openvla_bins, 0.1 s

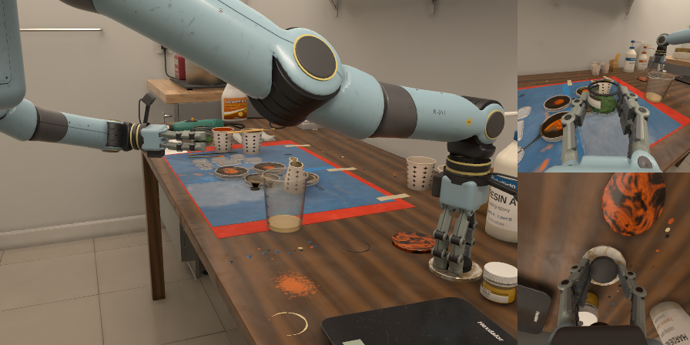R 321 142 796, 0 96 29, 72 -20 67, 46. L -128 -81 1163, 100 3 -9, -9 29 -95, 47. Camera 1144, 0 -96 -29

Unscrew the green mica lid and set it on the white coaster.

128 128 128 128 128 128 148 128 128 128 128 128 128 91
